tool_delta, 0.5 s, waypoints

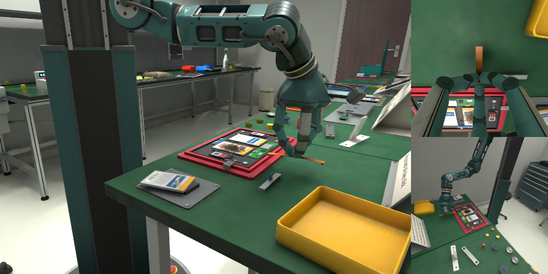R 186 200 528, -1 100 0, -92 -1 -40, 2, tips 0 -10 151, 8 4 152, -8 5 153. Base. Camera 1054, 0 31 95, 100 0 0

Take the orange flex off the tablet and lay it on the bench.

R521493536501500501498t500506497i493495496m508495495 B500500501
